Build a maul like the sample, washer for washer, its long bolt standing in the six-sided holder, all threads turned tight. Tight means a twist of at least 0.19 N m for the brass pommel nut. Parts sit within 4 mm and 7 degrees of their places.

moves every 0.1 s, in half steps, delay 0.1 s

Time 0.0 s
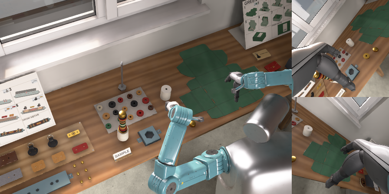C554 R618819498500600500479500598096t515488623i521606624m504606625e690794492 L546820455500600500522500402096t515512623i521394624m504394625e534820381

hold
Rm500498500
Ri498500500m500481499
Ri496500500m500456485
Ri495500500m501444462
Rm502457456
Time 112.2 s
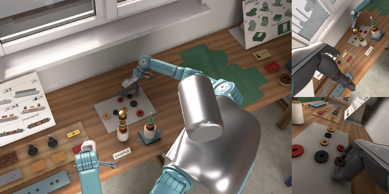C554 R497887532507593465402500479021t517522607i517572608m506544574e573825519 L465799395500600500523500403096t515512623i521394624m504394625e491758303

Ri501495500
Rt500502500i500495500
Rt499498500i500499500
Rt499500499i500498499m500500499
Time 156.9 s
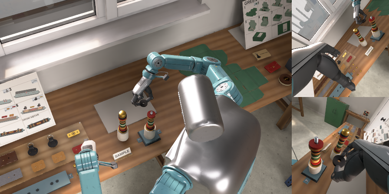C554 R516839488518593469413500450021t518522606i517570608m507545563e594815530 L465799395500600500523500403096t515512623i521394624m504394625e491758303

R519452455
R514472471
R507486485
Rt499503499i500495498
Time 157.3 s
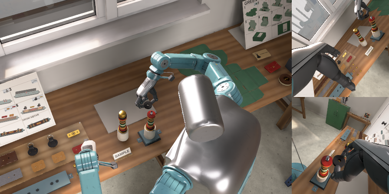C554 R519830480518593469413500450021t518522606i517570608m507545563e593813531 L465799395500600500523500403096t515512623i521394624m504394625e491758303

Rt499502500i500497499m500500501
Rm500499502
R501502498t500502499m500499503
R509502486
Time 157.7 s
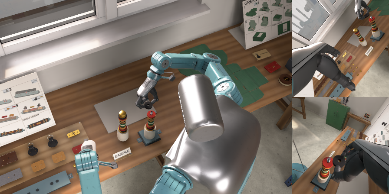C554 R520830479518593469413500450021t517522607i517570608m507545564e593813531 L465799395500600500523500403096t515512623i521394624m504394625e491758303

R516502475
R518504469
R517508470
R512514481
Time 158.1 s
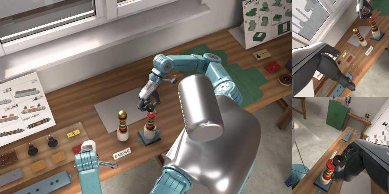C554 R522830475518593469413500450020t517522607i517570608m507544566e594813531 L465799395500600500523500403096t515512623i521394624m504394625e491758303

R504520493
R500524500
R499526502
R500516500
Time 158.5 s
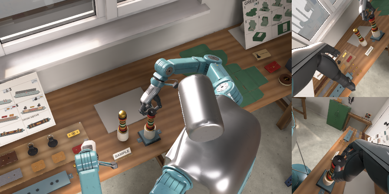C554 R524835472518593469413500450020t517522607i517570608m507544566e596816530 L465799395500600500523500403096t515512623i521394624m504394625e491758303

R500506500
hold
hold
Rt500501499m500500501
R497500505t500501500i500499500
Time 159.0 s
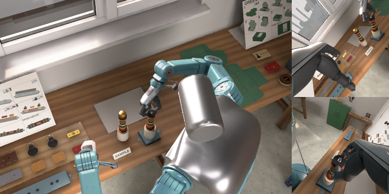C554 R524836472518593469413500450020t517522607i517570608m507544566e596816530 L465799395500600500523500403096t515512623i521394624m504394625e491758303

R491498518t500499500i500501500m500500499
R481496533t500498500m500500499
R468496558t499496500i499504500m500500501
R460498574502498501500t499495500i499506500m500499505
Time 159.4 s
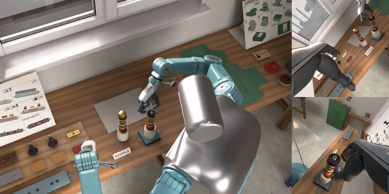C554 R520836479518593469413500450023t517520607i517572608m507544566e595815530 L465799395500600500523500403096t515512623i521394624m504394625e491758303

R475504572502488504500t499497500m500500506
R500512557501478506500m500500506
R527520532502470508500
R544524509504466509500m500500503
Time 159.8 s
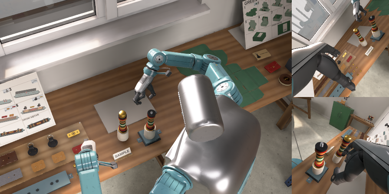C554 R518837491519594471419498441028t516517607i516577608m507544572e593814530 L465799395500600500523500403096t515512623i521394624m504394625e491758303

R552524497504464509500
R553524496504464509500
R553526496502464508500
R553526496502464508500
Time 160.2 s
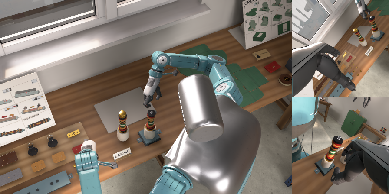C554 R528843491518596478438494422028t516517607i516577608m507544574e600815530 L465799395500600500523500403096t515512623i521394624m504394625e491758303

R553524496502464508500
R553522496505464508500
R550524496505464508500
R550524496502464508500
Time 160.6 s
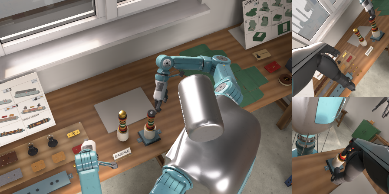C554 R541848490517598486464493407028t516517607i516577608m507544574e607815530 L465799395500600500523500403096t515512623i521394624m504394625e491758303

R550524496502466508500
R552522497502466508500
R552522497502464508500
R551524494502464508500
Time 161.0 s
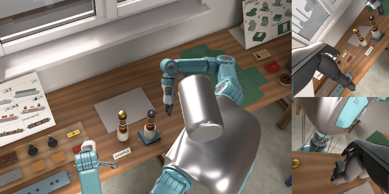C554 R551853490513599491489492401028t516517607i516577608m506544574e613814529 L465799395500600500523500403096t515512623i521394624m504394625e491758303

R551524494504464509500
R553524496504464509500
R553524498502464508500
R554526497502464508500
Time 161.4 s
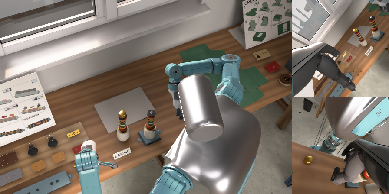C554 R562859489508600496516495401028t516517607i516577608m507544574e619811529 L465799395500600500523500403096t515512623i521394624m504394625e491758303

R554526497504464509500
R554528497505466508500
R552540497503468507500
R546550498501472506500
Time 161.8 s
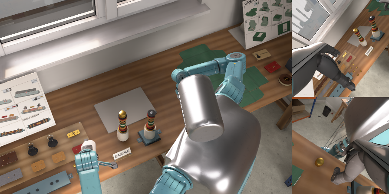C554 R573865489502600499540499409028t516517607i516577608m506544574e625807528 L465799395500600500523500403096t515512623i521394624m504394625e491758303

R530548498501482506500
R513536499501492503500
R504520500
hold
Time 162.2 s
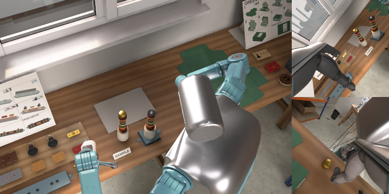C554 R577873488500600500548500412028t516517607i516577608m506544574e627808527 L465799395500600500523500403096t515512623i521394624m504394625e491758303

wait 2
R498500499t500499501i500501502m500500501
Rt501495508i500507510m499501512
Rt502486515i502518516m498514535
Rt499477515i505524513m499537546
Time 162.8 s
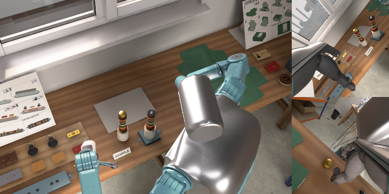C554 R577873488500600500548500412030t516516609i516579612m506543577e627808527 L465799395500600500523500403096t515512623i521394624m504394625e491758303

Rt499477509i507520506m501558538
Ri506510501m502545518
Ri504503500m501528503
Rt499497499m500513499
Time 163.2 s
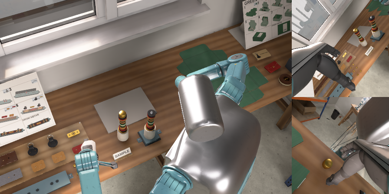C554 R577873488500600500548500412094t516491624i522605624m506594626e627808527 L465799395500600500523500403096t515512623i521394624m504394625e491758303

hold
Rm500504500
Li499500500m500504500
Li498500500m500524497
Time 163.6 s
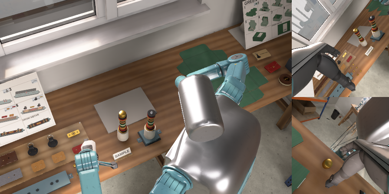C554 R577873488500600500548500412096t515488623i524605624m506606625e627808527 L465799395500600500523500403096t515512623i521394624m504394625e491758303

Li496500500m501551480
Li495500500m502556456
Lm501536456
Lm501514472
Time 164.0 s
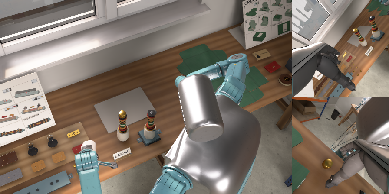C554 R577873488500600500548500412096t515488623i524605624m506607625e627808527 L465799395500600500523500403074t515512623i517395624m505450596e491758303

Lm501503490
Lm501501494
Rt500506502i500498501m500498500
R505508503t500512502i500493501m500493500 Lm500500497
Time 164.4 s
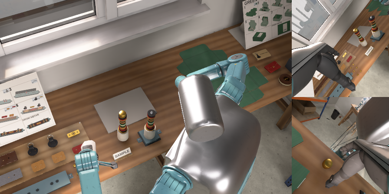C554 R577873488500600500548500412096t515488623i524605624m506606625e627808527 L465799395500600500523500403071t515512623i516396624m506456576e491758303

R510520506t500516501i500489501m500488500
R515528507i500488500m500488500
R516530508t500509500i500489500m500488500
R510526506t500510500i500489500m500488500
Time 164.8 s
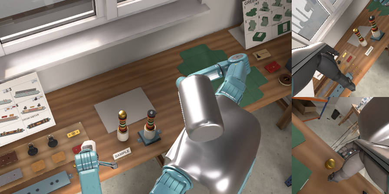C554 R580878490500600500548500412075t515504624i524592626m506594625e629808527 L465799395500600500523500403071t515512623i515396624m506456574e491758303

R505524503t500514500i500489500m500488500
R502522501i500489500m500488500
R500520500t500501500i500500499m500499500
R500512500t500504499i500498499m500497499
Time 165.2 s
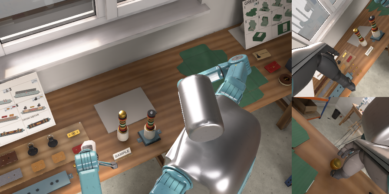C554 R581883490500600500548500412048t515517625i524579626m506580625e629810526 L465799395500600500523500403071t515512623i515396624m506456574e491758303

R500506500t500501500i500496500m500496500
Rt500501500i500497501m500497500
Ri500500501m501500500
R500500500t500503500i500496500m501496500
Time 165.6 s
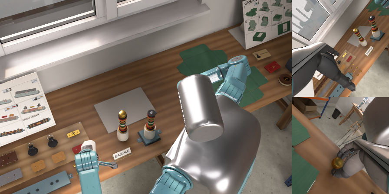C554 R581884490500600500548500412045t515517624i524577626m506577625e629810526 L465799395500600500523500403071t515512623i515396624m506456574e491758303

Rt500508500i500491500m500490500
Rt500511500i500487500m500488500
Rt500503500i500497500m500498500
Rt501510498i499495499m500497499
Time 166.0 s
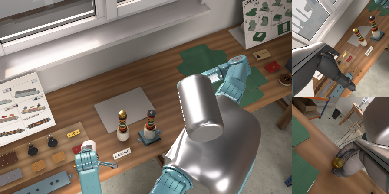C554 R581884490500600500548500412030t515524625i524568626m506568625e629810526 L465799395500600500523500403071t515512623i515396624m506456574e491758303

Rt501517495i499493497m500494497
Rt502520494i499490497m499491497
hold
Rt502518495i499489497m499491497
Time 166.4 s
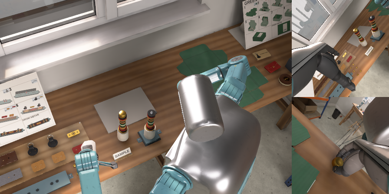C554 R581884490500600500548500412026t515527624i524569625m506568624e629810526 L465799395500600500523500403071t515512623i515396624m506456574e491758303

hold
hold
hold
R500494500 L500494500
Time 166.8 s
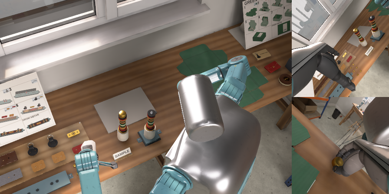C554 R581884490500600500548500412025t515528624i525568625m505567624e629810526 L465799395500600500523500403071t515512623i515396624m506456574e491758303

R500482500e500484500 L501482498e503482499
R500468500e502470497 L501468498e506462499
R500454500502500501500e504462493 L503456499e508446498
R500446500e506458494 L503448499e509440501
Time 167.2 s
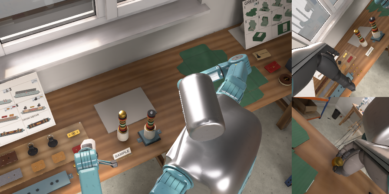C554 R581879490500600500548500412025t515528624i525568625m505567624e629805525 L466794395500600500523500403071t515512623i515396624m506456574e492751303

R500448500e505460496 L500448500500500500500e509444501
R500456500e503466495 L500458500e507452500
R500460500e502468494 L500462500e504456500
R500460500e502466494 L500460500e504452500
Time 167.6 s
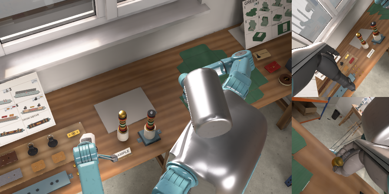C554 R581869490499600500548501412025t515528624i525568625m505567624e630797524 L466784395500600500523500403071t515512623i515396624m506456574e494740304

R500460500e502464494 L500460500e504450500
R500460500e502464494 L500460500e504450500
R500458500e502464494 L498458499e504450500
R500456500e502464494 L497458501e503452502
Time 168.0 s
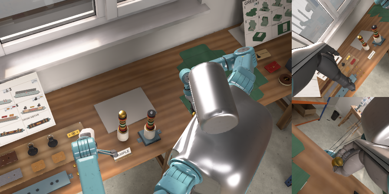C554 R581860490499600500548501412025t515528624i525568625m505567624e631789523 L466775395500600500523500403071t515512623i515396624m506456574e495730304

R500458500e502464494 L499460502e503454502
R500460500e500464496 L499460502e502454501
R500464500i497488497m501493498e500466493 L500464500e502456501
R500472500e500472493 L500476500e500462500
